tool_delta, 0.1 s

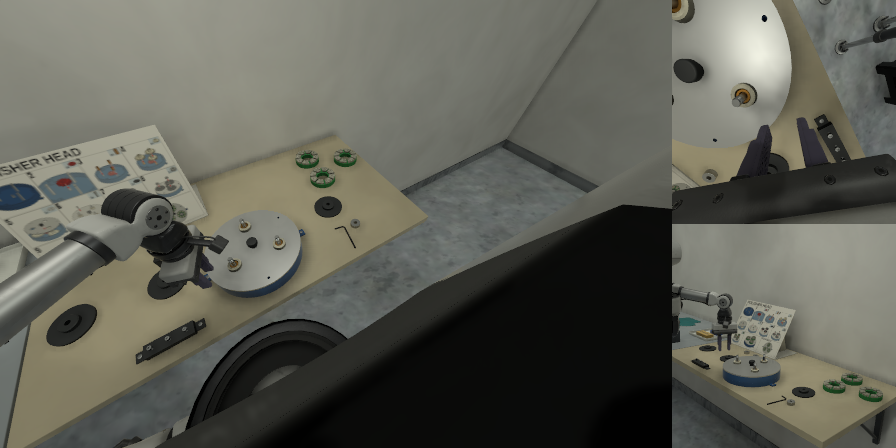R -301 484 224, 0 100 0, 24 0 -97, 32. Base. Camera 603, 0 79 61, 100 0 0

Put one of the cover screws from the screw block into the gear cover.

R485514506500500484500 B500500500
